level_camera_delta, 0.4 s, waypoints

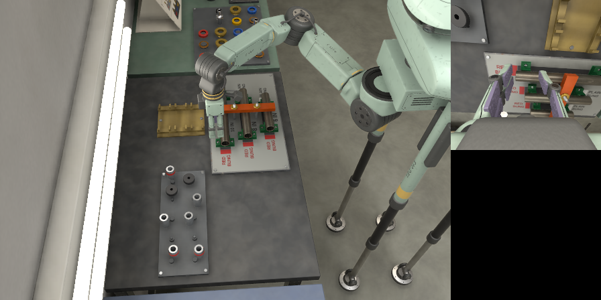R -39 1069 896, 1 100 0, -12 0 99, 50. Base. Camera 1165, -1 80 60, 100 1 0

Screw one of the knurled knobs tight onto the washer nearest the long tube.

R422533361500492501500 B500500500
